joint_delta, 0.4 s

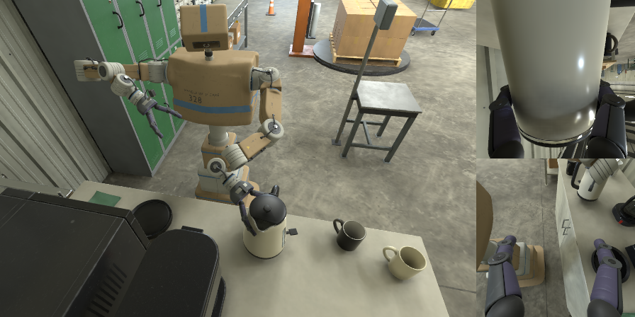R joints 111 56 -84 130 -45 20 -169, 333 -94 1187, 12 76 -64, 99 -13 3, 126, tips 0 -74 146, 0 74 147. L joints 72 12 -63 57 -31 -103 28, 624 353 1079, 45 81 -38, -87 48 0, 120, tips 0 67 147, 0 -69 147. Torso joints 552. Camera 1060 368 1780, -69 -17 -70, -21 98 -2

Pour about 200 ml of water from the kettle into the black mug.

R499501500500500500499500 L487551595619454437446485t500469503i500548503
